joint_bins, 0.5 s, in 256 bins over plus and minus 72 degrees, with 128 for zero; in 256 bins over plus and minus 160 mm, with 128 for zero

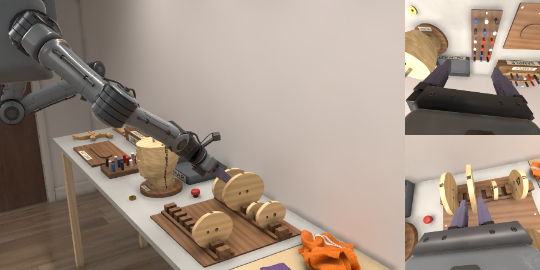R joints 44 50 -84 88 -5 -30 -98, 588 -266 152, 70 13 -71, 18 -98 0, 24. L joints -24 1 2 137 33 -94 -33, 336 300 260, 34 0 -94, 0 100 0, 94. Torso joints 611. Base. Camera 7 -1783 818, 30 90 -30, 94 -33 -4

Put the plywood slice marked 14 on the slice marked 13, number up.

128 122 128 118 129 131 127 66 128 128 128 128 128 128 128 255 128 128 128 128
